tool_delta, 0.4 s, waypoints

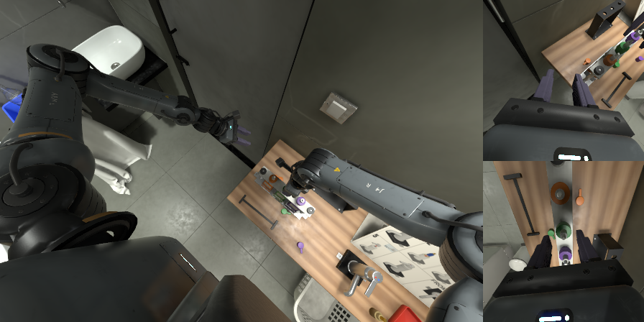R 193 724 132, 0 100 0, 58 0 82, 49. L 22 700 337, 74 67 -2, -2 0 -100, 38. Base. Camera 1814, 0 95 32, 100 0 0

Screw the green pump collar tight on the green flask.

R499500544500500493500 L500500500 B500500500
